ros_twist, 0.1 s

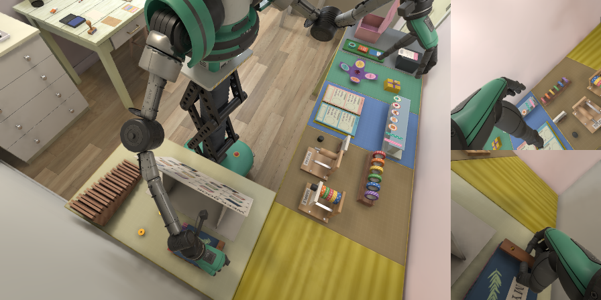R 422 -536 833, 1 1 -100, 98 21 1, 9, tips 18 29 107, 18 62 108, 6 45 62, -10 43 56, -22 42 51. L 540 203 1295, 0 0 -100, -100 0 0, 96, tips 15 12 123, 21 -106 124, 4 -106 125, -13 -107 122, -28 -104 102. Base. Camera 452 -592 1739, -27 42 -87, 78 62 5

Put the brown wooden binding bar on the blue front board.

right_twist: {linear: {x: 0.001, y: 0.001, z: -0.021}, angular: {x: 0.00, y: 0.00, z: 0.00}}
right_gripper: {position: 0.000}
right_thumb: {thumb_x: 0.000, thumb_y: 0.000, thumb_z: 0.000}
right_index: {index_x: 0.000, index_y: 0.000, index_z: 0.000}
right_middle: {middle_x: 0.000, middle_y: 0.000, middle_z: 0.000}
right_ring: {ring_x: 0.000, ring_y: 0.000, ring_z: 0.000}
right_little: {little_x: 0.000, little_y: 0.000, little_z: 0.000}
left_twist: {linear: {x: 0.000, y: 0.000, z: 0.000}, angular: {x: 0.00, y: 0.00, z: 0.00}}
left_gripper: {position: 0.096}
left_thumb: {thumb_x: 0.000, thumb_y: 0.000, thumb_z: 0.000}
left_index: {index_x: 0.000, index_y: 0.000, index_z: 0.000}
left_middle: {middle_x: 0.000, middle_y: 0.000, middle_z: 0.000}
left_ring: {ring_x: 0.000, ring_y: 0.000, ring_z: 0.000}
left_little: {little_x: 0.000, little_y: 0.000, little_z: 0.000}
cmd_vel: {linear: {x: 0.000, y: 0.000}, angular: {z: 0.00}}
